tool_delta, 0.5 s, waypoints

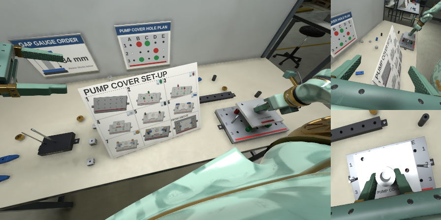R 414 426 323, -9 93 35, 98 1 22, 40. L -261 190 257, 78 44 44, 45 9 -89, 110. Base. Camera 1389, 0 80 59, 100 0 0

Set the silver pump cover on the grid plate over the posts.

R498500504500500500460 L500500499500500500500 B500500500
